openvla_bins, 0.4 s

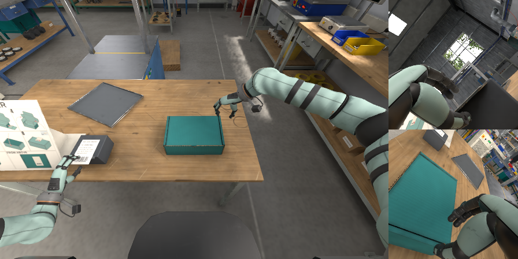R 127 -63 605, 0 61 79, -94 -27 21, 40, tips 13 13 104, 18 65 106, 4 66 105. L -452 131 559, 0 -35 94, 0 94 35, 33, tips 13 -16 104, 18 -63 105, 3 -62 105. Base. Head 0 48. Camera 1406, 0 -61 -80

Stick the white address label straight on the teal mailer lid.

128 128 128 128 128 128 126 128 128 128 128 128 128 128 128 128 128 125 133 128 128 128 107 128 128 128 128 128 128 128 128 128 128 128 128 128 128
